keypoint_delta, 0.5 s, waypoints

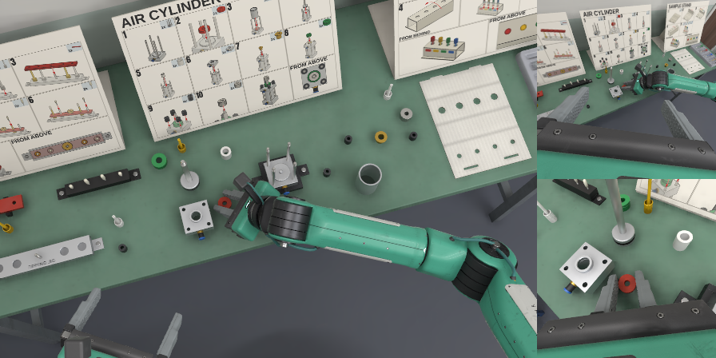R -94 1356 373, -62 70 35, 49 -1 87, 26. L -190 970 110, 24 57 79, 96 1 -29, 110. Camera 1373, 0 95 30, 100 0 0

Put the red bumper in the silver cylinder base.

R504473496503499505496499493 L500500500500500500500500500
